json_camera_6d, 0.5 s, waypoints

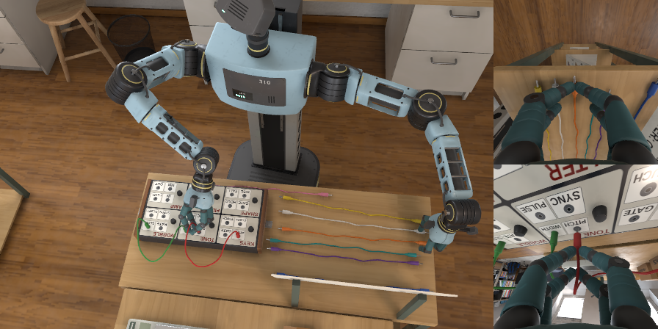R -158 189 1370, -20 91 37, 92 31 -25, 2, tips 19 -6 131, 19 12 131, -19 5 131, -19 -6 131. L 541 224 1362, -5 46 88, -15 87 -47, 0, tips 18 6 130, 19 -8 130, -19 -30 131, -19 30 131. Base. Camera 1383, -8 -48 -87
{"right": {"position": [-0.158, 0.189, 1.370], "rotation": [0.338, -0.292, 0.894, 0.919, 0.308, -0.247], "gripper": 0.002, "thumb": [0.019, -0.006, 0.131], "index": [0.019, 0.012, 0.131], "middle": [-0.019, 0.005, 0.131], "ring": [-0.019, -0.006, 0.131]}, "left": {"position": [0.541, 0.224, 1.362], "rotation": [0.988, 0.154, -0.026, -0.148, 0.873, -0.465], "gripper": 0.000, "thumb": [0.018, 0.006, 0.130], "index": [0.019, -0.008, 0.130], "middle": [-0.019, -0.030, 0.131], "ring": [-0.019, 0.030, 0.131]}, "base": [0.000, 0.000, 0.000]}

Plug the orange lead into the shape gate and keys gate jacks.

{"right": {"position": [-0.157, 0.196, 1.381], "rotation": [0.338, -0.292, 0.895, 0.919, 0.308, -0.247], "gripper": 0.000, "thumb": [0.019, 0.003, 0.127], "index": [0.019, -0.002, 0.125], "middle": [-0.019, -0.006, 0.125], "ring": [-0.019, 0.005, 0.125]}, "left": {"position": [0.543, 0.229, 1.380], "rotation": [0.989, 0.144, -0.027, -0.140, 0.871, -0.470], "gripper": 0.000, "thumb": [0.018, 0.004, 0.131], "index": [0.019, -0.004, 0.131], "middle": [-0.019, -0.021, 0.131], "ring": [-0.019, 0.021, 0.131]}, "base": [0.000, 0.000, 0.000]}
